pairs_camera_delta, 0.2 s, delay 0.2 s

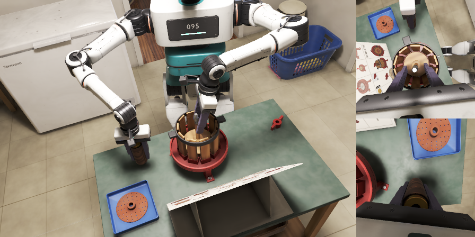R -155 154 1193, 11 67 74, -99 10 5, 50. L 75 19 1080, -13 69 72, -13 -73 67, 58. Base. Camera 1035, -11 -67 -74

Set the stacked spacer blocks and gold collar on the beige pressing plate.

R: position x=+28 y=-66 z=-69 rotation rx=+0.2 ry=-0.1 rz=+0.0 grip=-9 | L: position x=+6 y=-52 z=-49 rotation rx=-0.2 ry=-1.3 rz=-2.2 grip=+4
